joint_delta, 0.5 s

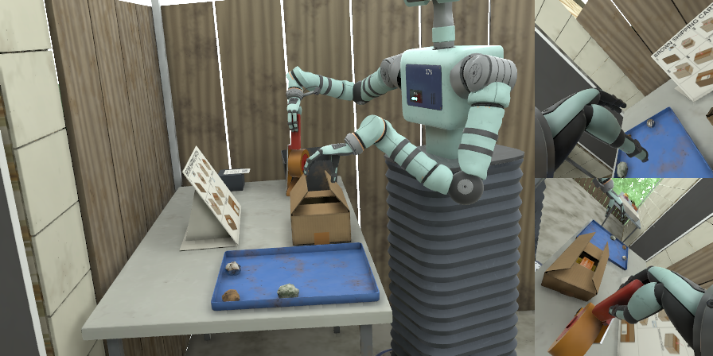R joints -10 69 25 110 129 -95 -10, 336 -428 315, -1 4 -100, 65 76 3, 16, tips 14 23 104, 19 52 105, 4 52 105. L joints 19 12 -35 123 13 -89 66, 451 42 259, 42 -16 -89, -90 9 -43, 74, tips 10 5 105, 18 -81 107, 3 -82 108. Torso joints 361. Base. Camera 1049 1463 660, -29 -92 -25, -95 32 -8

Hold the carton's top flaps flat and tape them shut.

R498534522490623435451485t503525490i498484494m500494498 L651475345398663383671507t502505499i500491497m500492498 B500500500
